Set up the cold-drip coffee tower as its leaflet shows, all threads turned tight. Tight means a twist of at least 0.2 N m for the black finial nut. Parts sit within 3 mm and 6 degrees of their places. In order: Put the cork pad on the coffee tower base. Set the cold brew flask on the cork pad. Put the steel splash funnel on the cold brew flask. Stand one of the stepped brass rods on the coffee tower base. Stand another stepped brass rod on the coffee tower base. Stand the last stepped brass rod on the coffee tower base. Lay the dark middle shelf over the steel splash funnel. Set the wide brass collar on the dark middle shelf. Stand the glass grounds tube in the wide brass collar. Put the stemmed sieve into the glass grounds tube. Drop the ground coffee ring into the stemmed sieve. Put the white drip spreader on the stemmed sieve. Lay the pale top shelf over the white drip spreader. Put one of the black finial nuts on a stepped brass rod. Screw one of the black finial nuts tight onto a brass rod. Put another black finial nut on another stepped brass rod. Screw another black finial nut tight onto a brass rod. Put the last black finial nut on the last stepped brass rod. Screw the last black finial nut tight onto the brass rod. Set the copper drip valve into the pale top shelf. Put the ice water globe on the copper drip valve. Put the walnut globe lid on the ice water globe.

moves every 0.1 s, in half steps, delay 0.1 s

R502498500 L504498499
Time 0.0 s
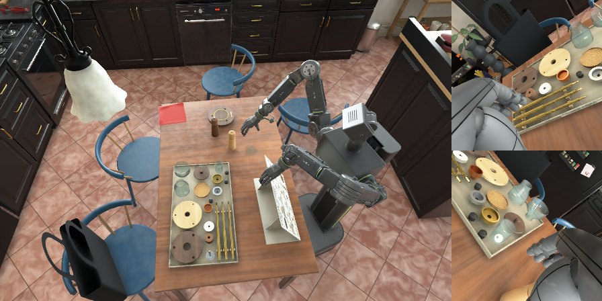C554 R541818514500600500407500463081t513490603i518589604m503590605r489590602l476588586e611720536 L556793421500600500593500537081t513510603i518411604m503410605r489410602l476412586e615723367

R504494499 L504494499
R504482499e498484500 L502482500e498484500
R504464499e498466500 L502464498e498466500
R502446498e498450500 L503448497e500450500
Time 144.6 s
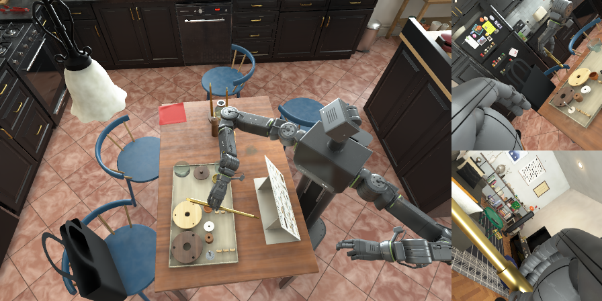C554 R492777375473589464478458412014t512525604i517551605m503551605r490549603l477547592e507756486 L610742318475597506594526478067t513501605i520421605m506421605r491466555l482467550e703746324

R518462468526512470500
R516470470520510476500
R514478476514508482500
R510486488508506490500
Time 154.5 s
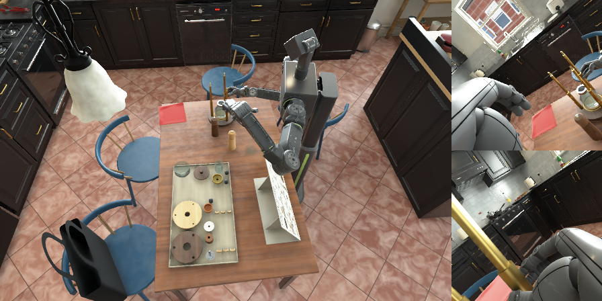C554 R501835616415520451449496586014t513525605i517551606m503551606r489550602l477547592e622824599 L509742483490597524537526411067t513501605i520421605m506421605r491466555l482467550e567745411

R502500504
hold
Rr500499500
hold
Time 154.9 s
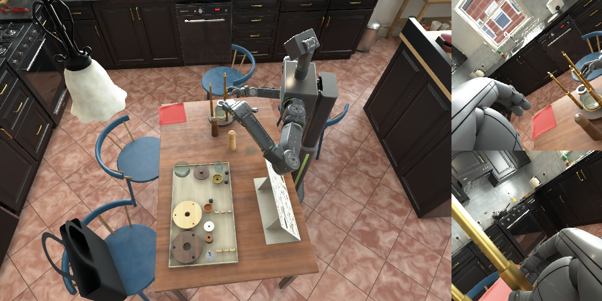C554 R501835616416518448447495584014t513525605i517551606m503551606r489550602l477547592e623823606 L509742484490597524537526411067t513501605i520421605m506421605r491466555l482467550e567745411

hold
hold
hold
hold
hold
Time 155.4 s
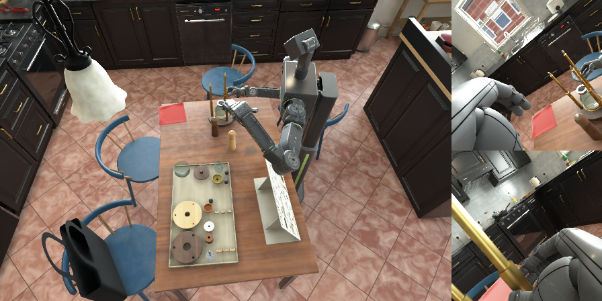C554 R501835616416518448446495584014t513525605i517551606m503551606r489550602l477547592e623823606 L509742483490597524537526411067t513501605i520421605m506421605r491466555l482467550e567745411

R503504502
R503508502
R503508502
hold
hold
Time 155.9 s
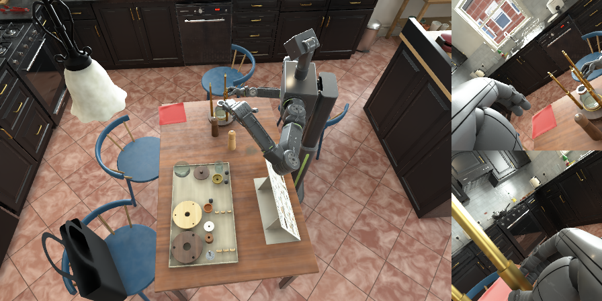C554 R501836617416518448447495584014t513525605i517551606m503551606r489550602l477547592e623822607 L509742483490597524537526411067t513501605i520421605m506421605r491466555l482467550e567745411

Rt499518494
hold
hold
R501496498
R503490500
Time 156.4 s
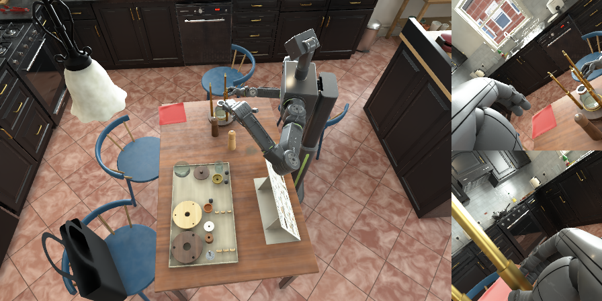C554 R501836617416518448447495584014t513525605i517551606m504551606r489550602l477547592e623822607 L509742483490597524537526411067t513501605i520421605m506421605r491466555l482467550e567745411

R502488501
hold
hold
hold
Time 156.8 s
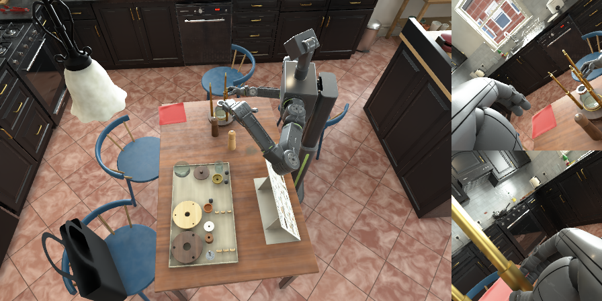C554 R501835616417518448446495584014t512525605i517551606m503552606r489551602l477547592e623823606 L509742483490597524537526411067t513501605i520421605m506421605r491466555l482467550e567745411

hold
R501500498500500497500
R500500497499500494500
hold
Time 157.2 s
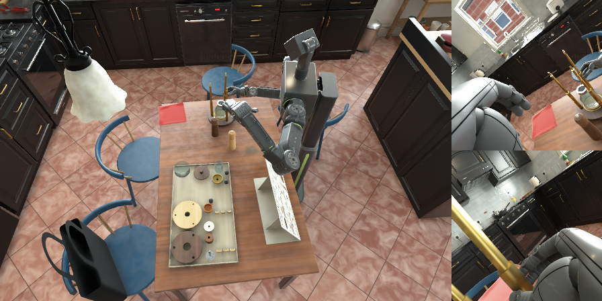C554 R501835616417519448446495584014t512525605i517551606m503552606r489551602l477547592e623823605 L509742484490597524537526411067t513501605i520421605m506421605r491466555l482467550e567745411

R501500498
hold
hold
hold
R503498502
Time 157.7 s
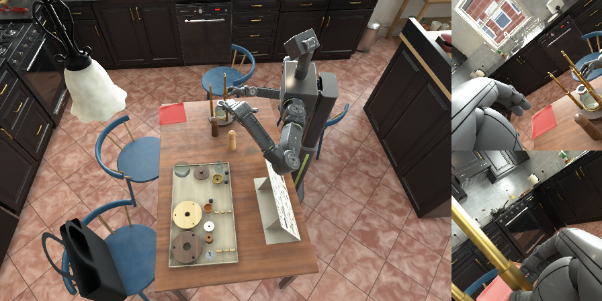C554 R501835616417520448446497584014t512525605i517551606m503552606r489551602l477547592e622824603 L509742483490597524537526411067t513501605i520421605m506421605r491466555l482467550e567745411

R504498501
hold
R504498501
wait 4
R502500501t502518493i500490496r501498499
R502506501
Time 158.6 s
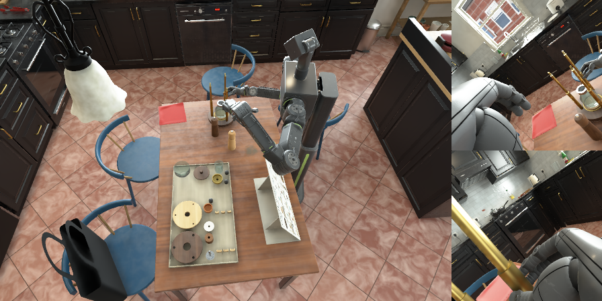C554 R501835616417520448446497584014t512525605i517551606m503552606r489551602l477547592e623823603 L509742483490597524537526411067t513501605i520421605m506421605r491466555l482467550e567745411

R503510502
R503508502
hold
Rt500517494m500494497r500499500
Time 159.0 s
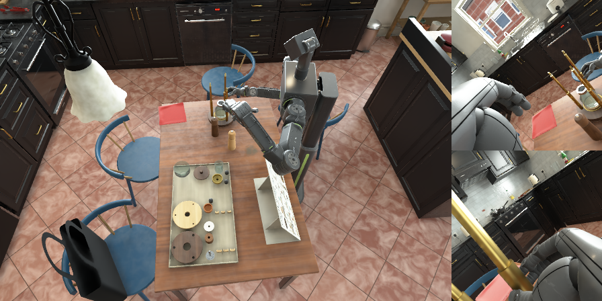C554 R501836616417520448446496584013t513526604i518552605m503552606r489551602l477547592e623823604 L509742483490597524537526411067t513501605i520421605m506421605r491466555l482467550e567745411

hold
hold
R502496501
R502490501
R502488501
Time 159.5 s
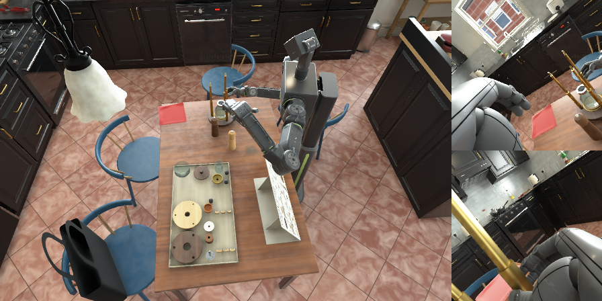C554 R501836616417520448446496584013t513526604i518552605m503552606r489551602l477547592e623823604 L509742483490597524537526411067t513501605i520421605m506421605r491466555l482467550e567745411

hold
hold
hold
hold
R502500501
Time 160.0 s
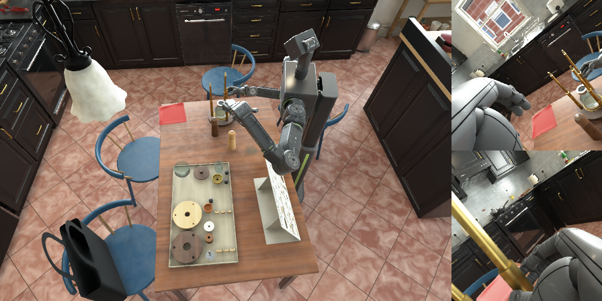C554 R501835616417520448446496584013t512526604i518551605m503552606r489551602l477547592e623823603 L509742483490597524537526411067t513501605i520421605m506421605r491466555l482467550e567745411

R502502501
R502502501
hold
hold
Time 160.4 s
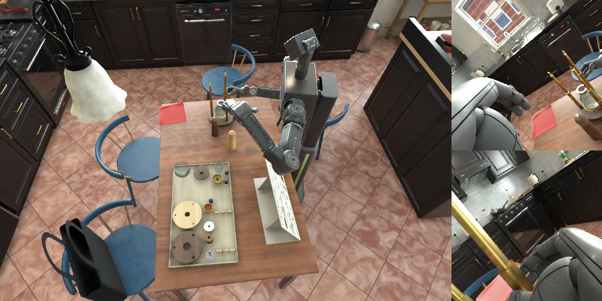C554 R501835616417520448446497584013t512526604i518551605m503552606r489551602l477547592e622823603 L509742483490597524537526411067t513501605i520421605m506421605r491466555l482467550e567745411

hold
R502498501500496500500
R502500501501492498500
R499500502501490498500t501516495r501497499
R500500500501490498500
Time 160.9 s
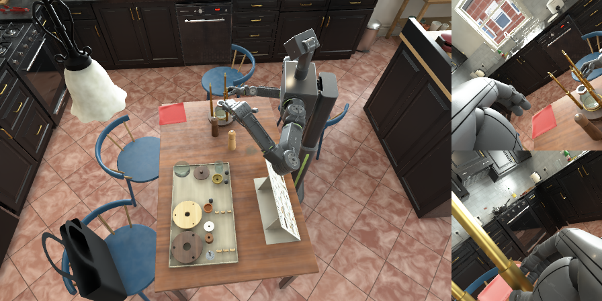C554 R501835616419521446444496583013t512526604i518551605m503552606r489551602l477547592e623823606 L509742483490597524537526411067t513501605i520421605m506421605r491466555l482467550e567745411

R502498501
hold
hold
hold
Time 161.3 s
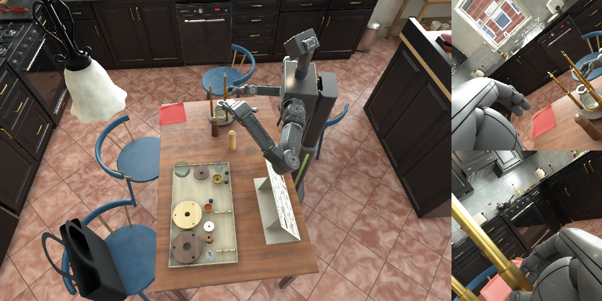C554 R501835616421521443441497581014t512525604i518551605m503552605r490550602l477547592e623821611 L509742484490597524537526411067t513501605i520421605m506421605r491466555l482467550e567745411

hold
R502498501
hold
R500500500
R502504501
R502508501
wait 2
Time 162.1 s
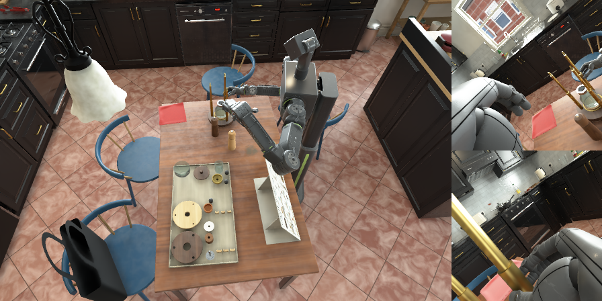C554 R501836616421521443441497581014t512525604i518551605m503552605r490550602l477547592e623821612 L509742483490597524537526411067t513501605i520421605m506421605r491466555l482467550e567745411

Rt502517494i500491497r500499500
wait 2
R502504501
R503506500
hold
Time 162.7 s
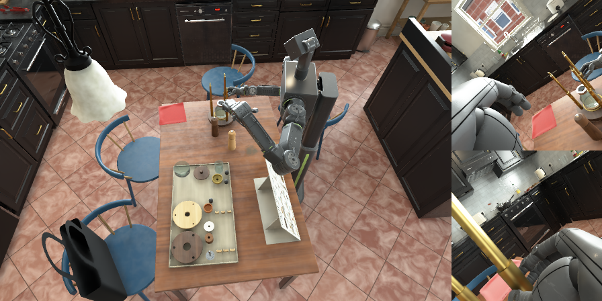C554 R501837616421521443441496581014t514525604i519551605m503552605r490551603l477547592e622821612 L509742483490597524537526411067t513501605i520421605m506421605r491466555l482467550e567745411

Rt500517495r500497499
hold
hold
R502490501
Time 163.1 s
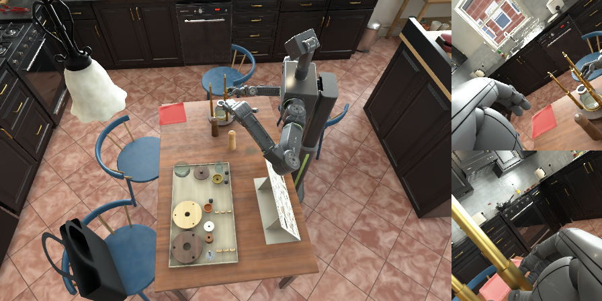C554 R501837616421521443441496581014t514525604i519551605m503552605r490551602l477547592e622821612 L509742483490597524537526411067t513501605i520421605m506421605r491466555l482467550e567745411

R502482501e500506486
R502480501e500506486
Re499504492
hold
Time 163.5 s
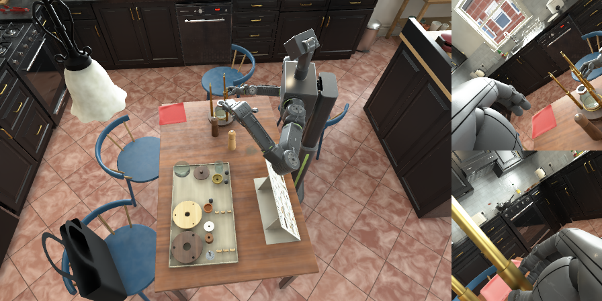C554 R501835616421522443441497581014t513525605i519551605m503552605r490550602l477547592e623822611 L509742483490597524537526411067t513501605i520421605m506421605r491466555l482467550e567746411

hold
hold
hold
R504500501500500503500
R503502502499500504500
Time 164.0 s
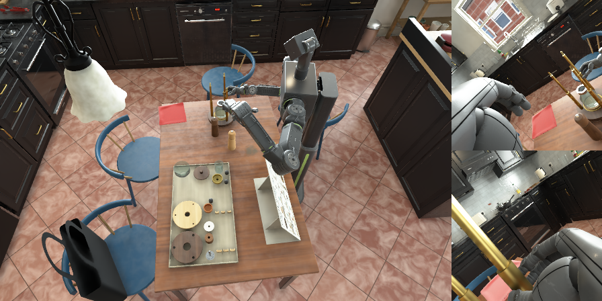C554 R501835616421521443441497581014t513525605i519551605m503552605r490550602l477547592e622822610 L509742484490597524537526411067t513501605i520421605m506421605r491466555l482467550e567746411

R503502502
R503502502498500503500t500517494
hold
hold
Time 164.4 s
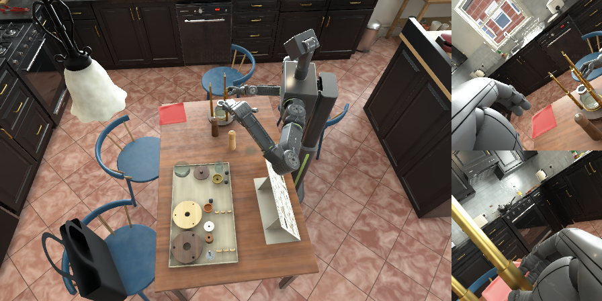C554 R501835616420520443441496581014t513525604i519551605m503552605r490550602l477547592e623821613 L509742484490597524537526411067t513501605i520421605m506421605r491466555l482467550e567746411

hold
hold
R504498501
hold
hold
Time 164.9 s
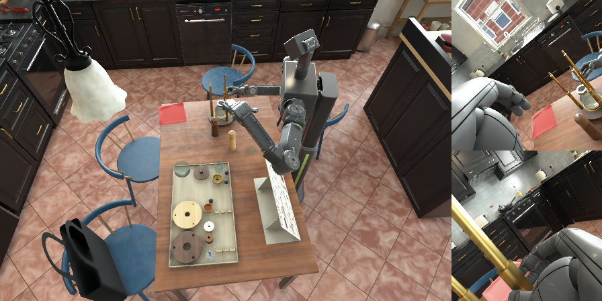C554 R501835616420519443441496581014t513525604i519551605m503552605r490550602l477547592e623821614 L509742483490597524537526411067t513501605i520421605m506421605r491466555l482467550e567746411

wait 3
R502504501
R502508501
R502508501
hold
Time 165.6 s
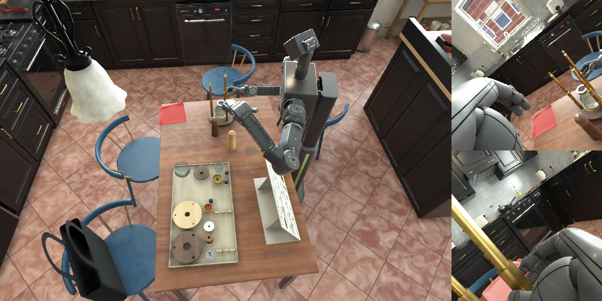C554 R501836616420519443441496581014t513525604i519551605m503552605r490550602l477547592e623820615 L509742483490597524537526411067t513501605i520421605m506421605r491466555l482467550e567746411

hold
hold
R502504501
R502506501
hold
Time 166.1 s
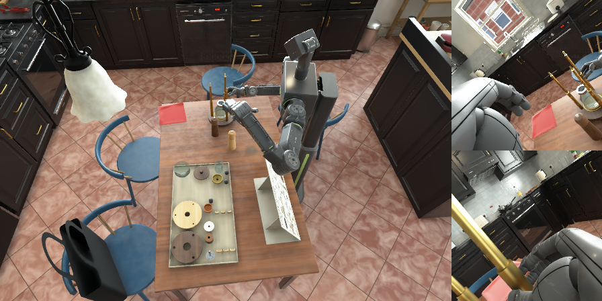C554 R501837616420519443441496581014t514525604i519551605m503552605r490550602l477547592e623820615 L509742483490597524537526411067t513501605i520421605m506421605r491466555l482467550e567746411

Rt499517494
hold
R504498501
hold
R502500501
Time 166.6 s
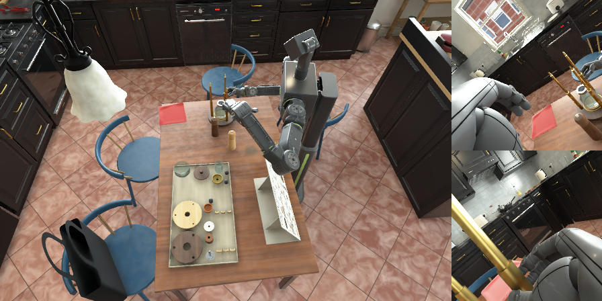C554 R501838616420519443441496581014t513525604i519551605m503552605r490550602l477547592e623820616 L509742483490597524537526411067t513501605i520421605m506421605r491466555l482467550e567746411

R502508501
R502514501
R502518501
R502518501
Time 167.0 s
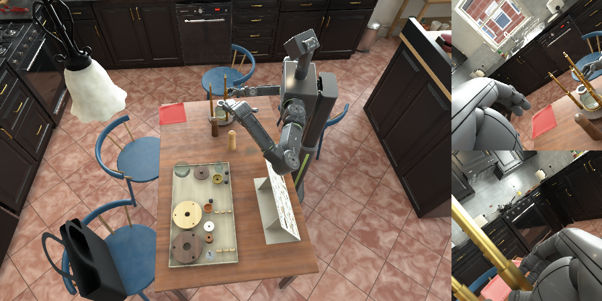C554 R501839616420519443441496581014t513525604i519551605m503552605r490550602l477547592e623820617 L509742483490597524537526411067t513501605i520421605m506421605r491466555l482467550e567746411

hold
hold
hold
Rt499513496i499493498m500496499r500498499
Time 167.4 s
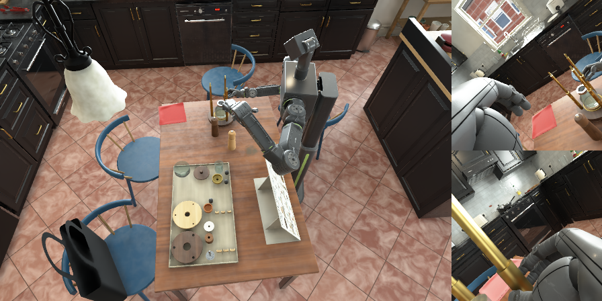C554 R501841616420519443441496581014t513525604i519551605m503552605r490550602l477547592e622819619 L509742483490597524537526411067t513501605i520421605m506421605r491466555l482467550e567746411

Rt500505499i500498500m500499500r500499500
Rt500499500i500501500m500501500r500501500l500501500
Rt500499500i500501500r500502500l500502500
Rt500498500i500502500m500502500r500502500l500503500
Rt500498500i500502500m500503500r500503500l500503500
Rt500495500i500505500m500506500r500507500l500506500
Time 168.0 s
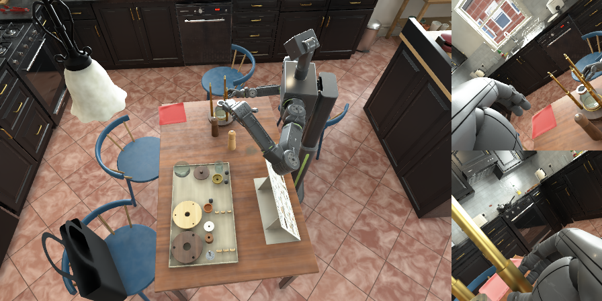C554 R501841616420519443441496581018t514523605i519554606m503554606r489552602l477549592e622819619 L509742483490597524537526411067t513501605i520421605m506421605r491466555l482467550e567746411

Rt499496500r500507500l501508500
Rt499498500i499504500l500507500
R502500501l500507500
hold
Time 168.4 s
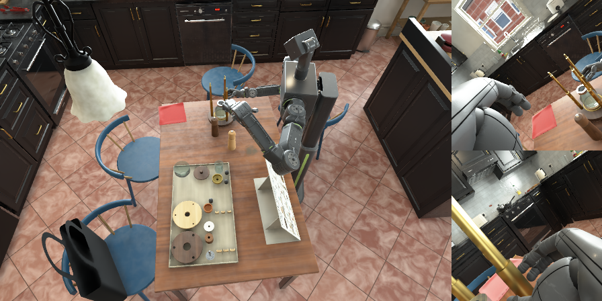C554 R501841616420519443441496581027t513519605i518559606m503559606r489559602l477557592e622819619 L509742483490597524537526411067t513501605i520421605m506421605r491466555l482467550e567746411

hold
hold
R504498498
hold
R504500498
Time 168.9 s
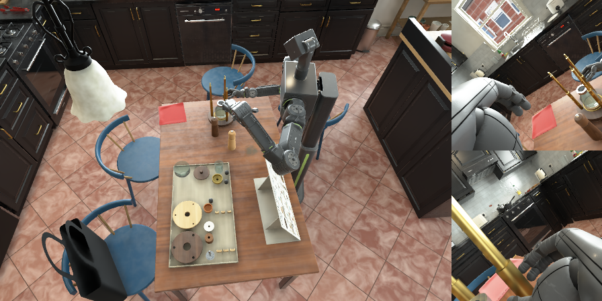C554 R501841616420519443441496581027t513519605i518559606m503559606r489560602l477561592e622819619 L509742484490597524537526411067t513501605i520421605m506421605r491466555l482467550e567746411

hold
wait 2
R521492515
R538482527500498500500
R546464532501494498500
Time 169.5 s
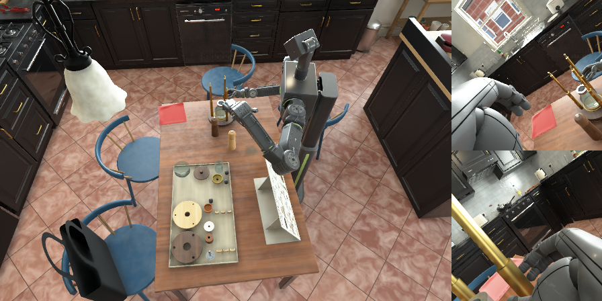C554 R502841617420519443441496581027t513519605i518559606m503559606r489560602l477561592e623819619 L509742483490597524537526411067t513501605i520421605m506421605r491466555l482467550e567746411

R538444529504490498500
R527412524508482496500
R521386519510474493500e523446565
R516366516511468491500e514430584
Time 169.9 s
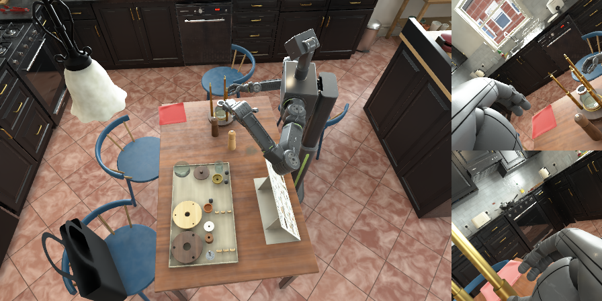C554 R509833622424522439437495577027t513519605i518559606m503559606r489560602l477561592e630812627 L509742484490597524537526411067t513501605i520421605m506421605r491466555l482467550e567746411

R517360514511466491500
R526360516513464489500
R536366515513464489500e509356609
R552376513513462489500e521390564
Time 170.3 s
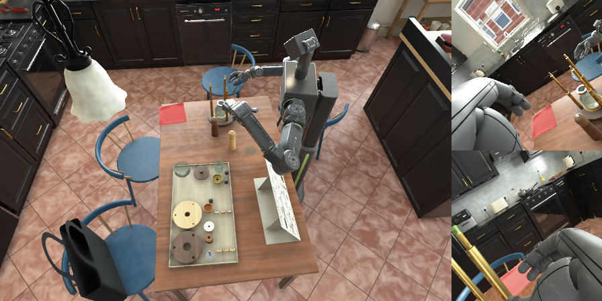C554 R513810625438531428423495564027t513519605i518559606m503559606r489560602l477561592e632797643 L509742484490597524537526411067t513501605i520421605m506421605r491466555l482467550e567746411

R572388512514460490500
R597406512514460490500
R614424515513460492500
R618442517510464493500e545530454
